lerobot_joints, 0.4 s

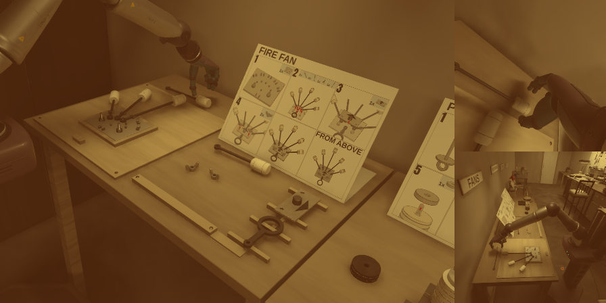R joints -1 53 -8 68 7 22 -7, 754 -30 62, 0 -7 -100, 100 -3 0, 63, tips 15 8 124, 23 86 126, 7 86 125, -10 41 66, -21 39 60. Torso joints 666. Base. Camera -189 -896 612, 67 52 -53, 65 -76 7
{"j1.pos": -1.4, "j2.pos": 53.2, "j3.pos": -7.5, "j4.pos": 68.2, "j5.pos": 7.3, "j6.pos": 21.6, "j7.pos": -6.6, "grip.pos": 66, "thumb_x.pos": 15.4, "thumb_y.pos": 8.0, "thumb_z.pos": 124.1, "index_x.pos": 23.4, "index_y.pos": 85.6, "index_z.pos": 125.6, "middle_x.pos": 6.8, "middle_y.pos": 86.4, "middle_z.pos": 125.3, "ring_x.pos": -9.7, "ring_y.pos": 40.6, "ring_z.pos": 65.6, "little_x.pos": -21.4, "little_y.pos": 39.2, "little_z.pos": 59.5, "t1.pos": 666.3, "forward.pos": 0.0, "left.pos": 0.0, "turn_left.pos": 0.0}

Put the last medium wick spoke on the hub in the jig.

{"j1.pos": -1.1, "j2.pos": 56.5, "j3.pos": -7.1, "j4.pos": 68.3, "j5.pos": 7.5, "j6.pos": 18.2, "j7.pos": -6.7, "grip.pos": 40, "thumb_x.pos": 15.4, "thumb_y.pos": 21.0, "thumb_z.pos": 124.1, "index_x.pos": 23.4, "index_y.pos": 74.6, "index_z.pos": 125.6, "middle_x.pos": 6.8, "middle_y.pos": 74.4, "middle_z.pos": 125.3, "ring_x.pos": -9.7, "ring_y.pos": 40.8, "ring_z.pos": 65.7, "little_x.pos": -21.2, "little_y.pos": 39.2, "little_z.pos": 59.6, "t1.pos": 666.4, "forward.pos": 0.0, "left.pos": -0.1, "turn_left.pos": 0.0}
